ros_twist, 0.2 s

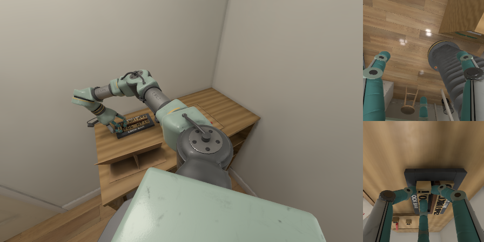R 523 -459 898, -24 -25 -94, 28 -94 17, 30, tips 0 -24 147, 22 12 147, -17 10 145. L 423 161 1088, 0 0 -100, 0 -100 0, 142, tips 0 82 147, 71 -41 147, -71 -41 147. Base. Head -74 43. Camera 50 -81 1412, 20 -70 -68, -96 -27 0

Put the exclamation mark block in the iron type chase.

right_twist: {linear: {x: -0.014, y: -0.009, z: 0.001}, angular: {x: 0.00, y: 0.00, z: 0.00}}
right_gripper: {position: 0.015}
right_thumb: {thumb_x: 0.000, thumb_y: 0.000, thumb_z: 0.000}
right_index: {index_x: 0.000, index_y: 0.000, index_z: 0.000}
right_middle: {middle_x: 0.000, middle_y: 0.000, middle_z: 0.000}
left_twist: {linear: {x: 0.000, y: 0.000, z: 0.000}, angular: {x: 0.00, y: 0.00, z: 0.00}}
left_gripper: {position: 0.142}
left_thumb: {thumb_x: 0.000, thumb_y: 0.000, thumb_z: 0.000}
left_index: {index_x: 0.000, index_y: 0.000, index_z: 0.000}
left_middle: {middle_x: 0.000, middle_y: 0.000, middle_z: 0.000}
cmd_vel: {linear: {x: 0.000, y: 0.000}, angular: {z: 0.00}}
head: {pan: 0.00, tilt: 0.00}
